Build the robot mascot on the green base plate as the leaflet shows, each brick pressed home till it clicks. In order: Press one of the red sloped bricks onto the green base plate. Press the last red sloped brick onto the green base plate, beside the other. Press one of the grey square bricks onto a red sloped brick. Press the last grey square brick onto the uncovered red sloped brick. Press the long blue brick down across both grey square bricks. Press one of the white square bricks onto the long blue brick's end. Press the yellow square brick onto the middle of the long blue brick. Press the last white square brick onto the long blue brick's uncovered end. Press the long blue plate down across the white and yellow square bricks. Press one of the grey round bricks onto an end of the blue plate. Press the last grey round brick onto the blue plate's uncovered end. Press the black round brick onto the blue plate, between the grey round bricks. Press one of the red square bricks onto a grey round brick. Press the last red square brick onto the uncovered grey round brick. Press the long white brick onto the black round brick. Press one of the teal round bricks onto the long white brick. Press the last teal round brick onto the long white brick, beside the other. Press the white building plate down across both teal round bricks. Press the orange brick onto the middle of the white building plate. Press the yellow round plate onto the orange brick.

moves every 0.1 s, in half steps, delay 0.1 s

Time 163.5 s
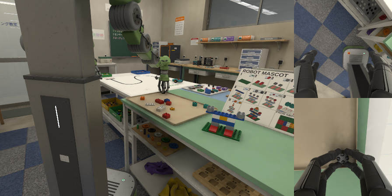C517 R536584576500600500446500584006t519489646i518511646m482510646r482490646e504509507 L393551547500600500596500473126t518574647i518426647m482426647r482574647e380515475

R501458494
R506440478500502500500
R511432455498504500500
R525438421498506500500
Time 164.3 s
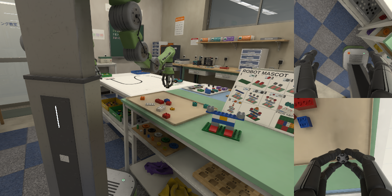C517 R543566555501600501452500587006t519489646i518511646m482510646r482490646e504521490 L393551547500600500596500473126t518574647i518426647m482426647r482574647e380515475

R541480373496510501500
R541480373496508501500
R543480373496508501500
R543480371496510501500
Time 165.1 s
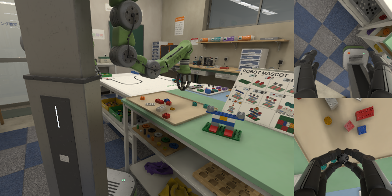C517 R561557502501600501463499593006t519489646i518511646m482510646r482490646e502523461 L393551547500600500596500473126t518574647i518426647m482426647r482574647e380515475

R543484371496510501500
R543486371498510500500
R542486369498508500500
R542486369498508500500
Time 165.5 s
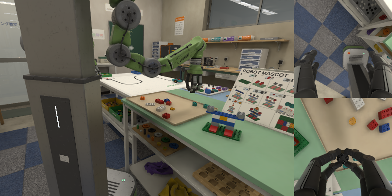C517 R570554476500600501470499595006t519489646i518511646m482510646r482490646e503520452 L393551547500600500596500473126t518574647i518426647m482426647r482574647e380515476

R543486371498510500500
R540490369498510498500
R538492370498508498500
R535498374498508498500
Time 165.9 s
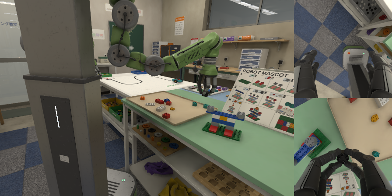C517 R580552449500600501476499597006t519489646i518511646m482510646r482490646e508516444 L393551547500600500596500473126t518574647i518426647m482426647r482574647e381515476

R533502383498508500500
R526504401498508500500
R522504418498506498500
R516504438498504498500
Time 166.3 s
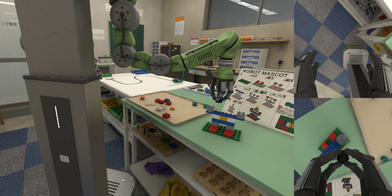C517 R587552425499600501482499598006t519489646i518511646m482510646r482490646e515514436 L393551547500600500596500473126t518574647i518426647m482426647r482574647e380515476

R509500453
R503498475
hold
hold
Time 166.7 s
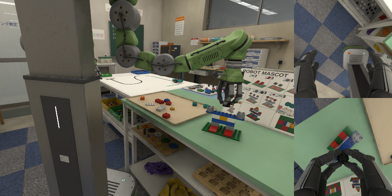C517 R590553415500600500483500599006t519489646i518511646m482510646r482490646e518514432 L393551547500600500596500473126t518574647i518426647m482426647r482574647e380515476

hold
hold
hold
R498500500
hold
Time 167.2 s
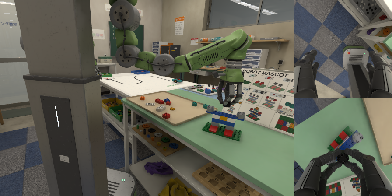C517 R590553415500600500484500599006t519489646i518511646m482510646r482490646e518514432 L393551547500600500596500473126t518574647i518426647m482426647r482574647e381515476

R498498500
hold
R498498500
R498500500500502500500
R496508501500508500500
R496516499502514498500
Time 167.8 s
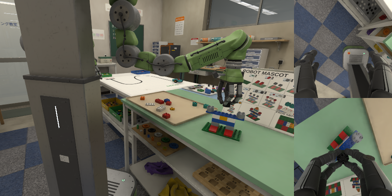C517 R590553416500600500484500599006t519489646i518511646m482510646r482490646e518514432 L393551547500600500596500473126t518574647i518426647m482426647r482574647e381515476

R496524499e494514499
R498528498500504500500e494510501
R498528500t499508496m501492496
R498526500
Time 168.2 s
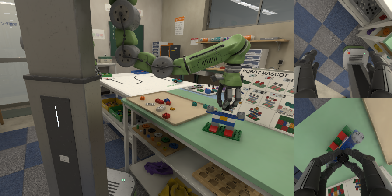C517 R589559416500600500491500600006t519489646i518511646m482510646r482490646e517518432 L393551547500600500596500473126t518574647i518426647m482426647r482574647e380515476

R500516500
R500506500
R498500502
R495500503
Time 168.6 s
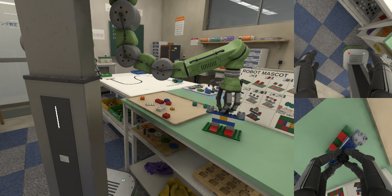C517 R590562416500600500491500600006t519489645i518511646m482510645r482490646e517519432 L393551547500600500596500473126t518574647i518426647m482426647r482574647e380515476

R492500500
R493500497
R497500495
R499500494i501488495m501491497r501510496
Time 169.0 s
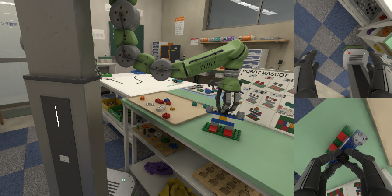C517 R589562416500600500491500600006t519489645i518511646m482510645r482490645e516520432 L393551547500600500596500473126t518574647i518426647m482426647r482574647e380515476

R501500496
R504500499
R502500502
R499502504
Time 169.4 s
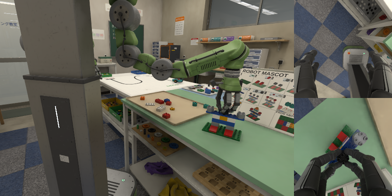C517 R590562415500600500491500600006t519489645i518511646m482510645r482490646e517519432 L393551547500600500596500473126t518574647i518426647m482426647r482574647e380515476

R496504503
R496508501
R494514499
R494520499
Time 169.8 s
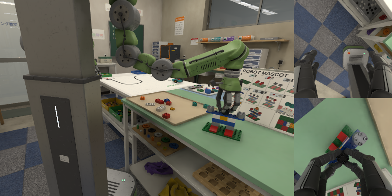C517 R590562416501600500491500600006t519489645i518511646m482510645r482490645e517520432 L393551547500600500596500473126t518574647i518426647m482426647r482574647e381515476

R494524499500500502500
R494524501
hold
Rt500504499i500491497m500492497r500508497
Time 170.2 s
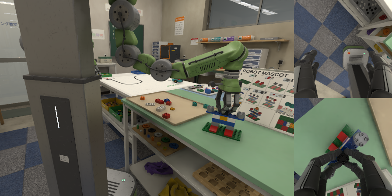C517 R589563416501600500490501600005t519489645i518510645m482510645r482490645e517521432 L392551547500600500596500473126t518574647i518426647m482426647r482574647e381515476

R496514501t500501499i500497499m500497499r500503499
R496504501t500499500i500501500m500501500r500499500
R498500498t500499500i500502500m500502500
R498496498t500499500i500502500m500502500r500499500
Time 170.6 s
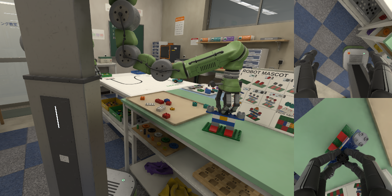C517 R589563416500600500490500600008t519488645i518512645m482511645r482489645e517520432 L393551547500600500596500473126t518574647i518426647m482426647r482574647e381515476

Rt499498500i500503500m500503500r500498500
Rt499493501i500507501m500508501r500492501
Rt499485501i500515501m500516501r500484501
Rt500482501i500517501m500518501r500481501
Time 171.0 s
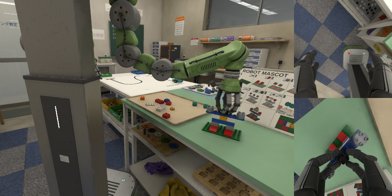C517 R589563416500600500490500600018t518483646i518517646m482516646r482484646e517520432 L393551547500600500596500473126t518574647i518426647m482426647r482574647e381515476

Rt500490500i500511500m500511500r500489500
Rt500498500i500504500m500504500r500496500
R496490501
R494470501
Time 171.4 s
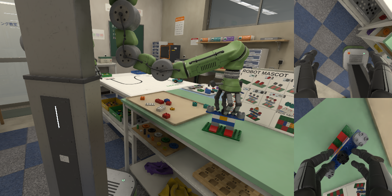C517 R589563416500600500490500600043t518470646i518530646m482529646r482470646e517520432 L393551547500600500596500473126t518574647i518426647m482426647r482574647e380515476

R479458506500498498500
R449458519500490500500
R419468531500480500500
R394480542500472500500
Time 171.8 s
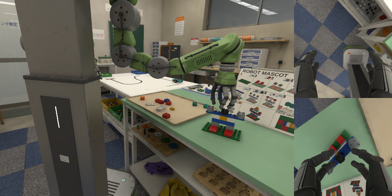C517 R580554419501600500484501599042t518471646i518529646m482529646r482471646e508517435 L393551547500600500596500473126t518574647i518426647m482426647r482574647e380515476

R384496552500466502500
R388514562501464504500e388504529
R396530570501462504500e391512527
R403542575501462504500e396516519
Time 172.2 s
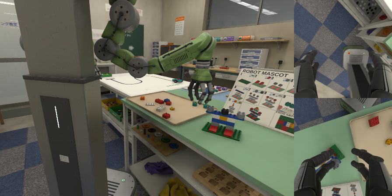C517 R560555430502600499463501593042t518471646i518529646m482529646r482471646e490518439 L392551547500600500596500473126t518574647i518426647m482426647r482574647e381515476

R409548576501464504500
R415548575502466502500
R424546567502470502500
R436540556502478502500
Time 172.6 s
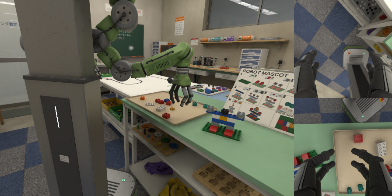C517 R541565445501600500440501580042t518471646i518529646m482529646r482471646e469523442 L393551547500600500596500473126t518574647i518426647m482426647r482574647e381515476

R450532545500486502500
R464526532
R476520521502498502500
R488510509
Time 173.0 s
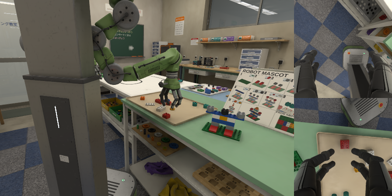C517 R532571454501600499434501575042t518471646i518529646m482529646r482471646e459526439 L392551547500600500596500473126t518574647i518426647m482426647r482574647e381515476

hold
hold
hold
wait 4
R499524496
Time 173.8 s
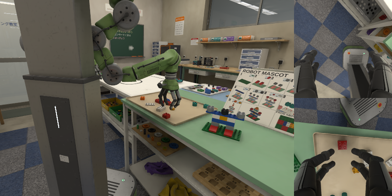C517 R531572455501600500434500575042t518471646i518529646m482529646r482471646e458527438 L392551547500600500596500473126t518574647i518426647m482426647r482574647e381515476

R499548494498498502500
R501552496
R502544498500500500500t500502500i500497500m500498500r500502500
R500532498t500508500i500492500m500493500r500508500
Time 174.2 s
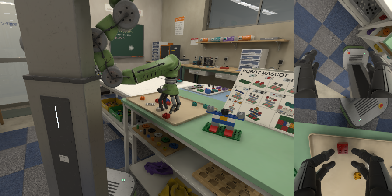C517 R531579454499600499433500574042t518471646i518529646m482529646r482471646e457530438 L392551547500600500596500473126t518574647i518426647m482426647r482574647e381515476

R500520498t500501500i500497500m500498500r500503500
R500508498t500509497i500486496m500486496r500514496
R498504500t500503500i500497500m500497500r500503500
Rt500500501i500500501m500498501r500503501
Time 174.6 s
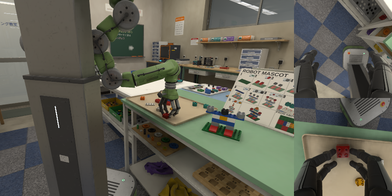C517 R531584454499600500433500574030t518476646i518523646m482523645r482477646e457532438 L392551547500600500596500473126t518574647i518426647m482426647r482574647e381515476

Ri500498500m500501501r500499501
R500500498t500510496i500483494m500486495r500514495
Rt500520492i500471487m500473488r500527488
R500496498t500523490i500469485m500472486r500528486
